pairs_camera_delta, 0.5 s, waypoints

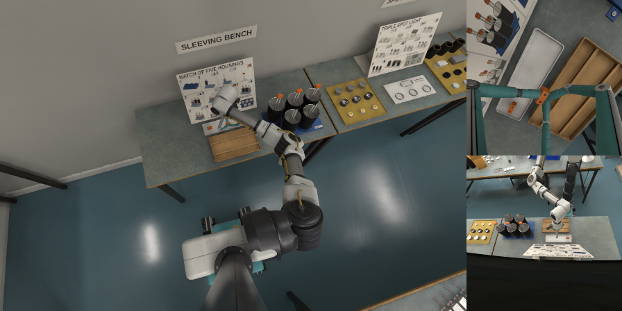R -29 -168 1255, 1 37 93, 30 88 -36, 8, tips 0 -13 164, 4 7 165, -5 7 164. Base. Camera 1159, 0 -36 -93

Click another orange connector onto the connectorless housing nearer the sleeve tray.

position x=+191 y=+9 z=-104 rotation rx=-4.3 ry=+1.1 rz=-0.8 grip=-8 thumb thumb_x=+0 thumb_y=+17 thumb_z=-9 index index_x=-11 index_y=-16 index_z=-12 middle middle_x=+11 middle_y=-15 middle_z=-11 | base forward=+0 left=+0 turn_left=+0.0
